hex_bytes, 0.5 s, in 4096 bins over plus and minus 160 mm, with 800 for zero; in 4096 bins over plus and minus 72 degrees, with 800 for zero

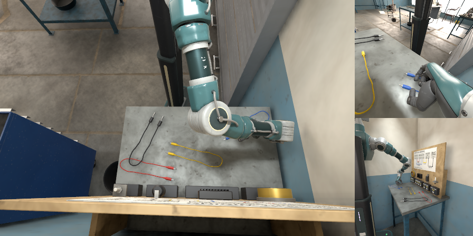R 212 844 250, -40 88 -25, -37 10 93, 11, tips 17 28 106, 18 66 108, 6 43 74, -10 40 66, -22 39 60. Base. Camera 1705, -5 93 37, 100 5 0

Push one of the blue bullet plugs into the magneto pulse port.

7C480A8CA81480F7DBE14800800800800800800800800800800800800800800800800800800
